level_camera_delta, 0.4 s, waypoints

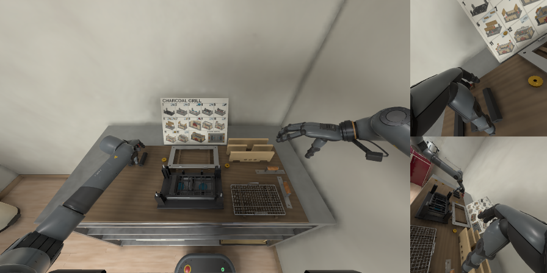R 334 391 336, -26 95 15, -82 -30 48, 96, tips 17 -13 122, 29 106 123, 6 107 125, -18 107 121. L -374 618 477, 0 100 0, 10 0 -99, 68, tips 17 11 123, 29 -103 125, 6 -44 75, -13 -40 66. Base. Head 0 45. Camera 694, 0 71 71, 100 0 0

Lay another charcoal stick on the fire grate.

R500500500t500500500 L500539500500500501499i500500500m500500500r500500500 B500500500 E500501
